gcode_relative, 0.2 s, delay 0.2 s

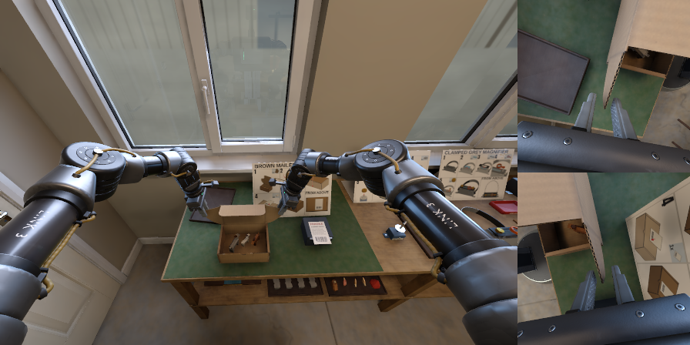R 640 -112 185, 0 28 -96, 100 1 0, 25. L 637 221 186, 0 -14 -99, -100 -1 0, 25. Base. Camera 135 -2 830, 76 -2 -65, -2 -100 0

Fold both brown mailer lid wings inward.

G4 P0
